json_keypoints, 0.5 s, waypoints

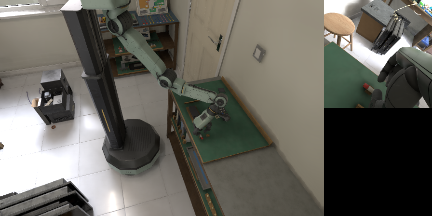R 579 -318 64, 12 -1 -99, -93 -36 -11, 8, tips 22 37 129, 23 76 130, 8 52 90, -13 49 80. Camera 334 -1015 1087, -1 66 -75, 100 3 0
{"arm": {"points": [564.1, -316.6, 183.1, 591.8, -312.7, 65.5, 565.8, -322.9, 62.4], "thumb": [22.1, 36.9, 128.5], "index": [23.5, 76.3, 130.3], "middle": [7.5, 52.0, 89.6], "ring": [-13.2, 48.8, 79.9]}}

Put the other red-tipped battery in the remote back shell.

{"arm": {"points": [563.3, -325.6, 179.3, 592.2, -316.5, 62.3, 565.7, -324.6, 58.5], "index": [23.2, 76.0, 130.2], "middle": [7.4, 52.2, 89.9]}}
